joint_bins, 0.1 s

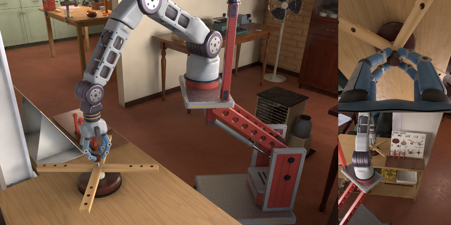R joints -42 53 91 0 36 -165, 680 415 877, 0 0 -100, -89 -46 0, 9, tips 19 -12 146, 18 14 146, -18 15 146, -18 -15 146. Torso joints 510. Base. Camera 471 1413 1548, -6 -89 -45, -100 6 1

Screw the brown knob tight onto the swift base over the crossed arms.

128 130 128 128 126 128 0 128 128 128 128 128 128 128 128 128 128 128 128 128 128 128 128
